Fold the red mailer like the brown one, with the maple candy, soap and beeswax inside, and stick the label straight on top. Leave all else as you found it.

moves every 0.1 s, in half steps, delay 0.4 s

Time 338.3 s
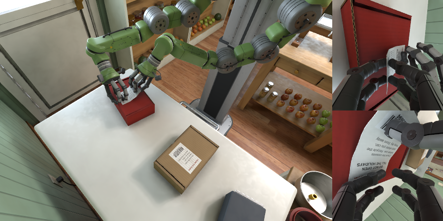C554 R452662383543562434561426471010t518490644i518516647m482516646r482484647e491606460 L467660401444574463438433459000t518508646i518494645m482494645r482509646e576634427

Rt501477507 L520494502t500503501i500491500m500495501r500503501
Rt500476507 L531496506
Rt500474507 L540496511i500494500
Rt500472507 L543496513r500501500
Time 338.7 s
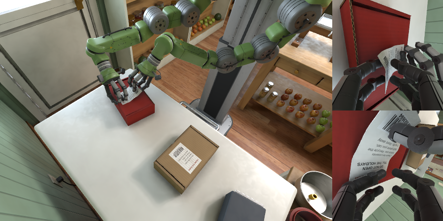C554 R451662383543562434561426471009t519491644i518516647m482516646r482484647e491607460 L466660401444574463438433459010t518514646i518487646m482488645r482513646e576634427

Rt500471507 L545494514
Rt500471506 L541492512
Rt500471506 L524496507
Rt500471506 Li500501500
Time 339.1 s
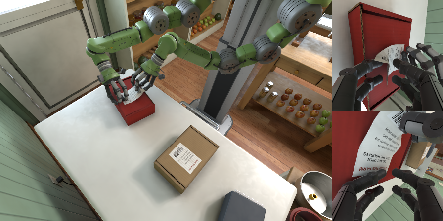C554 R452662383543562434560426470009t519491644i518516647m482516646r482484647e491607460 L471659402444574463439433459017t518516647i518483646m482484646r482516647e580637428

Rt500471506 L499500497i500502500
Li500503500
Rt501470506 Li500503501
Li500503501
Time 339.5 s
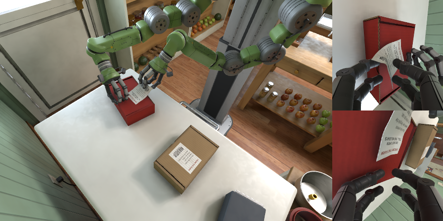C554 R452661383543561434561426471012t518488645i518516647m482516646r482484647e491606460 L480658405444574463439433459022t518516647i518478646m482483646r482517647e586640429

Rt501470505 L498502499i500503500
Rt501469505 L497502498i500503500
hold
hold
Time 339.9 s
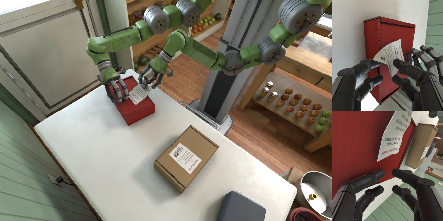C554 R452661383543561434560426471012t518488645i518516647m482516646r482484647e491606460 L480658405444574463438433459020t518516647i518480647m482483646r482517647e586640429

hold
R505498503t500469505
R504478500 L497502498i500500499
R501480503506500506500 L487500495500506500500
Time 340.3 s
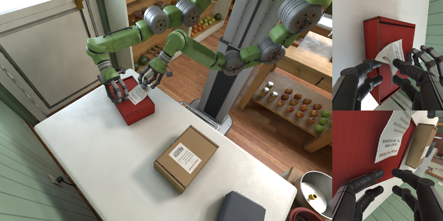C554 R452661383543561434560426471013t519487645i518516647m482516646r482484647e491606460 L479658405444574463438433459017t518516647i518484647m482483646r482517647e586639429

R501490507513500510500t500483502 L476498493500510500500
R501496510518498513500t500490501 L473498491502512501500i500499500
R502498508518498513500t500496501 L473498491502512501500
R502498508518500513500t500501501 L476504493500510500500i500499500
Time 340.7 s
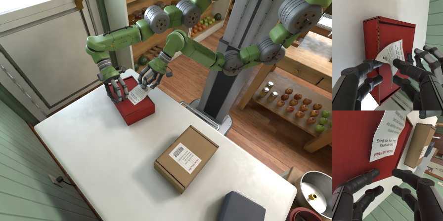C554 R452658383543562434560426470026t519474648i518516647m482516646r482484647e492605460 L479658404444574463438433459016t518516647i518484647m482483646r482517647e586639429

R502496508518500513500t500506500 L478506494500510500500
R503494506518498513500t500509499 L479506493499510502500i500499500
R503492506516498512500t500514497 L482508495499508502500
R504494505509500508500t500513497 L490504497
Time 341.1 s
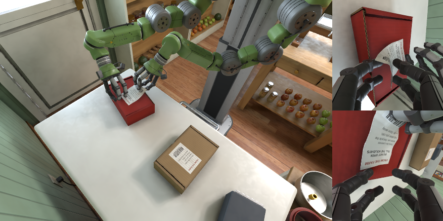C554 R451657384538572442566434463034t518466650i518516647m482516646r482484647e494603459 L472658403442575468435433464017t518516647i518484646m482483646r482517647e582637427

Rt500511497e498540495 Lt501500500i500501500
R504500500t500508497
Rt501507498
Li500502500
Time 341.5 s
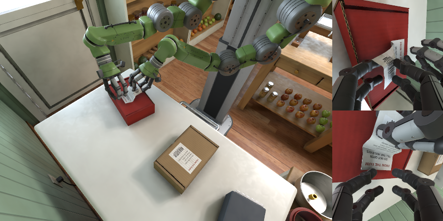C554 R451656386532582452571446455025t518475649i518516647m482516646r482484647e496601457 L467660401439574471433433468019t518517647i518482646m482483646r482517647e579636426

Li500503500
Rt500501500
hold
Rt500499500 Lt500498499
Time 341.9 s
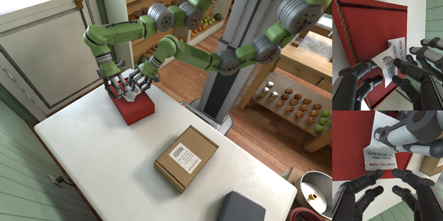C554 R451656386531583453572448454015t518485646i518516647m482516646r482484647e497601457 L466660402439574472433433469020t519518647i518481647m482483646r482517647e579636425

R504500500 Lt500499499i500505499m500502500r500497500
R498494496t501499500 Li500507499m500504500r500495500
R490484497t501499501 Lt499500500
R480474507500500500500 L503500499i500506500m500505500r500495500
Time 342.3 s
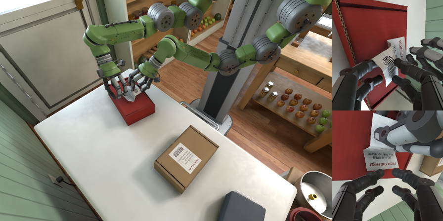C554 R451656386531583453572448454013t518487646i518516647m482516646r482484647e497601457 L466660401439574472433433469020t519518647i518482647m482483646r482517647e579636425

R473470519t500499501 L503496499i500505500m500505500r500495500
R471472534 Li500505500r500495500
R476480542t500499500 Lt501500500i500506500m500505500r500495500
R489490528 Li500499500m500505500r500495500
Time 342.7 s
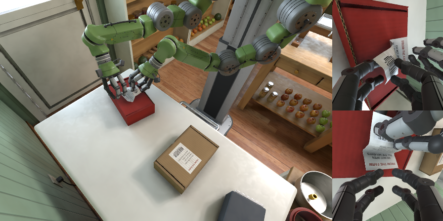C554 R449655385531583453572447454014t519486646i518516647m482516646r482484647e495600456 L467660401439574472433433469017t519519647i518486647m482486646r482513647e579636425

R500496509t499499500 Li500498500m500505500
Lt500497499i500505498m500504498r500495498
Lt500493498i500511496m500508495r500490495
Lt500491497i500515494m500512493r500486493
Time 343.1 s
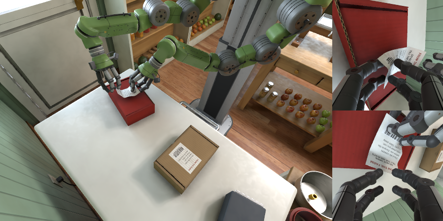C554 R443650391531583453572447454015t519485647i518516647m482516646r482484647e491595459 L466660401439574472433433469011t518519647i518492647m482491647r482508647e579636425

Lr500487493
Li500506497
L503498502
hold
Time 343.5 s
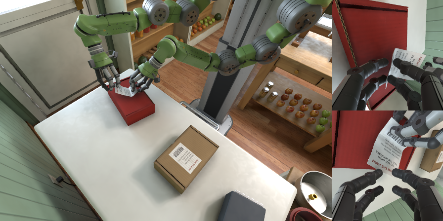C554 R442650392531583453572447454016t518484647i518516647m482516646r482484647e491595459 L467660401439574472433433469004t519516646i518496645m482493647r482506647e579636425

hold
L504496500
L506496501
R503498502
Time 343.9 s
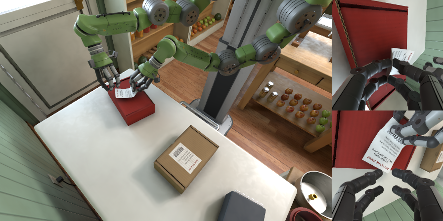C554 R442649393531583453572447454016t518484647i518516647m482516646r482484647e491595459 L467660401439574472433433469000t519513645i518500644m482494646r482505646e579636425

hold
hold
hold
R512502495497500498500 L503496502505492503500
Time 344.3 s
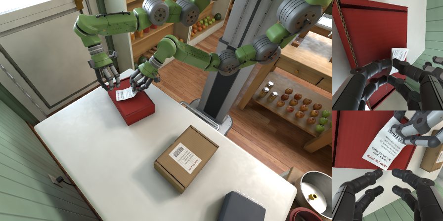C554 R442650392531583453572447454016t518484647i518516647m482516646r482484647e491595459 L467660401439574472433433469000t519513645i518500644m482494646r482505646e579636425

R518506489493500496500 L502496504509484505500
R521508487491500495500 L503496506510480506500
R521508487490500494500 L503496506513480505500
R523510488491500492500 L503498506512478507500
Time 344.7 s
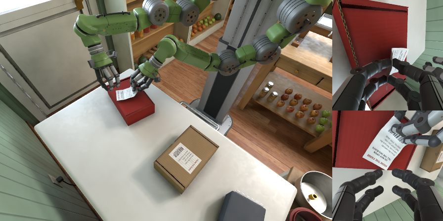C554 R442650393531583453572447454016t518484647i518516647m482516646r482484647e491595459 L467660401439574472433433469000t519513645i518500644m482494646r482505646e579636425

R523510488491500492500 L502498505510478506500
R521508487490500494500 L502502505510480506500m500511495
R520508489491500495500 L502502505509482505500
R521508487491500495500 L504506505507488504500
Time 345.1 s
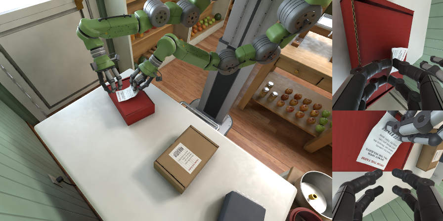C554 R445651390534579448570442458016t518484647i518516647m482516646r482484647e492597460 L467659402441574470440434455000t519513645i518500644m482494646r482505646e578635426

R520508489491500495500 L504504505505492503500
R513504493493500496500 Lt500495498i500504498
R508500498
hold
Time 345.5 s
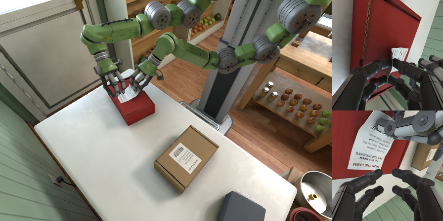C554 R449654387538573443567436462016t518484647i518516647m482516646r482484647e493601460 L467660403442574466451435441000t519513645i518500644m482494646r482505646e577635428

R503498502
R503498502
R504502500497500498500 L503498499501494503500
R506506501494498494500 L501500498501490503500
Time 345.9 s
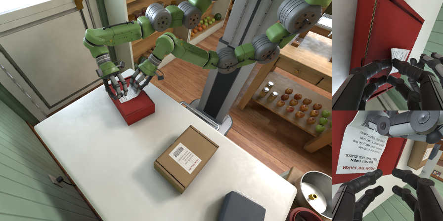C554 R452655384540569440565432465016t518484647i518516647m482516646r482484647e494603460 L467661404443575466454436438000t519513645i518500644m482493646r482505646e578635428

R504506500491498492500 L501500498502490501500
R504506500490500494500 L501500498502490501500
hold
hold
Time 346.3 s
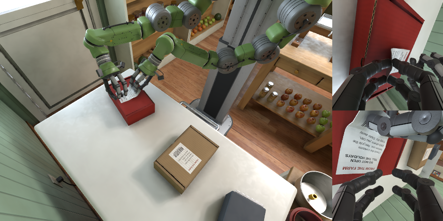C554 R452655384540568439564432466016t518484647i518516647m482516646r482484647e494603460 L467661404443574465456436437000t519513645i518500644m482493646r482505646e578635428

hold
L504498500500498500500
hold
hold
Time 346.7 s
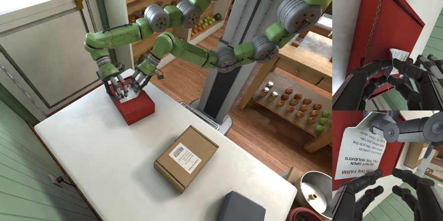C554 R452657384544563436562427470016t518484647i518516647m482516646r482484647e492604461 L466661403445574462460436434000t519513645i518500644m482493646r482505646e576634429

L503492499
L501484498
L499480497
L501482498
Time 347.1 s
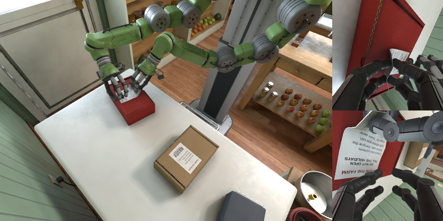C554 R452657384543563436562427470016t518484647i518516647m482516646r482484647e492604461 L467661403445574462460436434000t519513645i518500644m482493646r482505646e576634429

L503488499
L503494499
hold
hold
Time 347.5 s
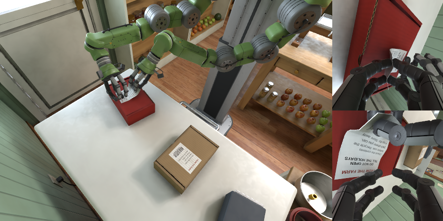C554 R452657384543563436562427470016t518484647i518516647m482516646r482484647e492604461 L466659403445574462460436434000t519513645i518500644m482493646r482505646e575633429

R509508500500496500500 L504506500
R512516500500492500500 L506512501
R510516499 L506516501
R507512499 L503516502r500489495
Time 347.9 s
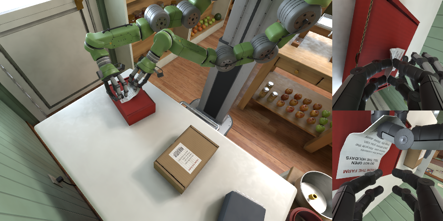C554 R452657384543563436562427470016t518484647i518516647m482516646r482484647e492604461 L466657403445574462460436434000t519513645i518500644m482493646r482505646e575632429

R504512500 L505510503
R503510502
R505512503t501498501
R506516501t501496501 L503500499
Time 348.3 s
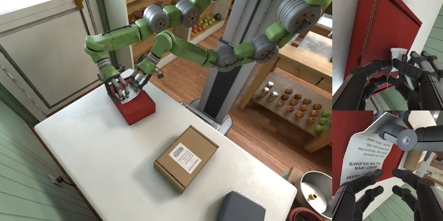C554 R453660384546563437562427473016t518484647i518516647m482516646r482484647e491605460 L466660403445574462460436434000t519513645i518500644m482493646r482505646e576633429

Rt501494502
R508510502t501491503
Rt501488504
Rt501487505
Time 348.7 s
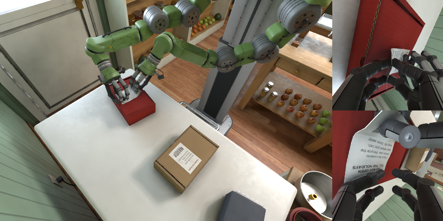C554 R453661384546563437563427473011t518489645i518516647m482516646r482484647e491606460 L467661403445574462460436434000t519513645i518500644m482493646r482505646e576634429

R508510502t501486505 Lt500496498i500504498m500508497r500492496
R508514502t501485505 Lt500499499i500501499m500503499r500497499
R508520502t501483506 Lt500501500i500499500m500499500r500501500
Rt501482506 Lt500501500i500499500r500501500
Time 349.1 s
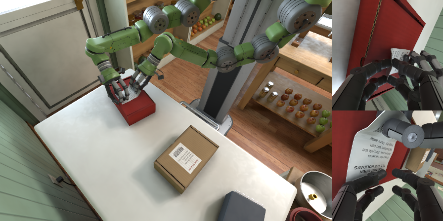C554 R453662384545563437563427473009t518491644i518516647m482516646r482484647e491606460 L467661403445574462460436434000t519513645i518500644m482493646r482505646e576634429

Rt501479507 Lt500502500i500498500m500498500r500502500
Rt501478507 Lt500503500i500498500m500497500r500502500
Rt501476507 Lt500506501i500492501m500492500r500507500
Rt501474507 Li500486502m500489501r500511500
